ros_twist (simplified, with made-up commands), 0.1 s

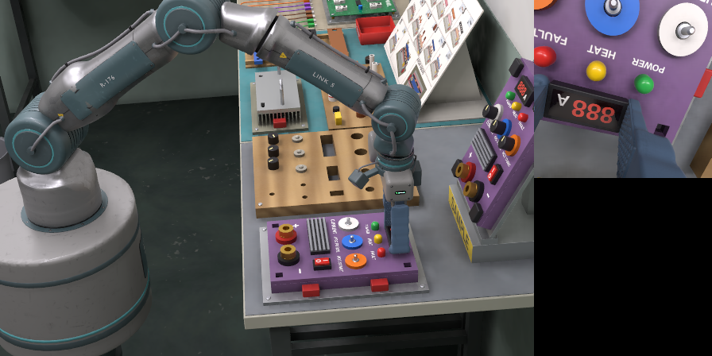R 595 -339 848, 3 8 -100, 29 95 9, 62. Base. Camera 1 -1546 1827, 24 81 -54, 94 -33 -7

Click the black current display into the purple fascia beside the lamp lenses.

twist: {linear: {x: -0.004, y: 0.002, z: 0.009}, angular: {x: 0.00, y: 0.00, z: 0.00}}
gripper: {position: 0.053}
cmd_vel: {linear: {x: 0.000, y: 0.000}, angular: {z: 0.00}}
